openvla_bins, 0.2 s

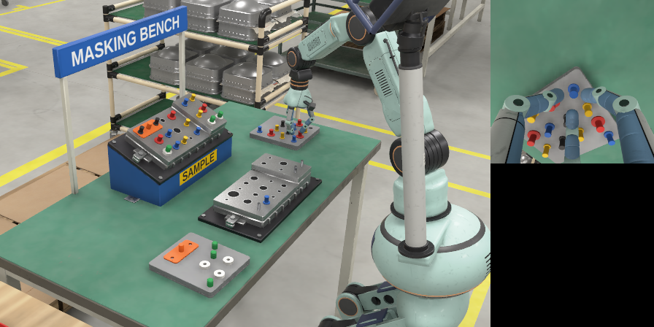R 172 -118 2137, -4 89 46, -100 -7 6, 26, tips 0 -21 147, 18 11 147, -18 10 146. Base. Camera 949, 4 -88 -46

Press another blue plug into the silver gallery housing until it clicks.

127 135 132 128 128 128 42 128 130 128 127 127 129 129 127 128 128 128 128
